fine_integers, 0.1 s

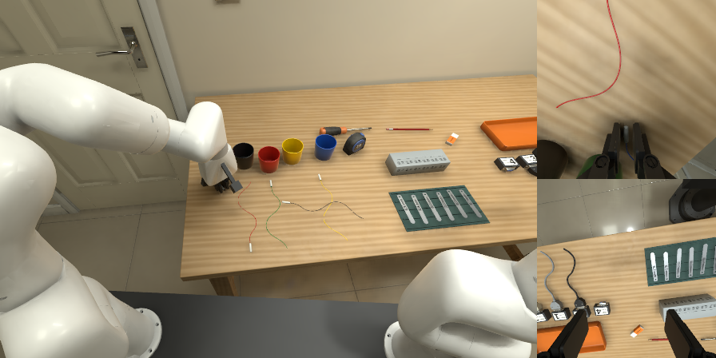R 445 -674 222, 0 0 -100, 0 100 0, 89. L 467 168 28, 0 0 -100, -65 76 0, 16. Camera -27 3 699, 61 3 -79, 4 -100 0
44492,-67416,22183,-6,31414,-3,8900,46653,16813,2848,-10963,29415,4,1601

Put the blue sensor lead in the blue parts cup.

44510,-67392,22172,-7,31415,-2,8900,46783,16818,2498,-10848,29456,-3,1600
